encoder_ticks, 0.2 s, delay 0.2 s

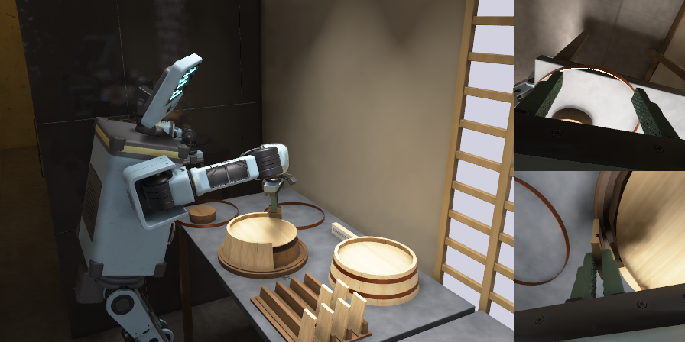R joints 116 13 -111 80 102 -67 110, 537 -30 141, 9 8 -99, -72 -69 -12, 10. L joints 104 87 -95 108 -91 84 -68, 372 500 131, 0 -2 -100, 100 2 0, 88. Torso joints 484. Base. Camera -301 -1572 884, 42 85 -32, 89 -45 -1
3368,2193,783,2954,3204,1280,3301,10,3230,3043,969,3277,1012,3002,1270,88,484,0,0,2048

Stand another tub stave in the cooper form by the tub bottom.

3362,2193,781,2955,3197,1286,3303,0,3230,3043,969,3276,1012,3002,1270,88,484,0,0,2048
